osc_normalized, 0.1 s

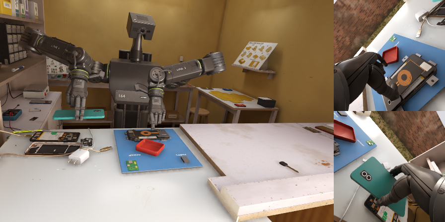R 513 -196 101, 3 -7 -100, 99 15 2, 72, tips 13 -2 105, 19 82 105, 6 82 105, -9 36 47, -19 35 43. L 493 64 53, 0 0 -100, -100 0 0, 35, tips 13 -7 93, 12 -72 93, 5 -36 63, -8 -34 55, -18 -33 50. Base. Camera 1260 -37 375, -93 19 -31, 16 98 12

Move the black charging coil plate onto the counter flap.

[0.008, -0.058, 0.003, 0.000, 0.000, 0.000, -0.41, 0.000, 0.000, 0.000, 0.000, 0.000, 0.000, 0.000, 0.000, 0.000, 0.000, 0.000, 0.000, 0.000, 0.000, 0.000, -0.017, -0.028, -0.028, -0.001, -0.006, 0.052, 0.13, 0.000, 0.000, 0.000, 0.000, 0.000, 0.000, 0.000, 0.000, 0.000, 0.000, 0.000, 0.000, 0.000, 0.000, 0.000, 0.000, 0.000, 0.000]
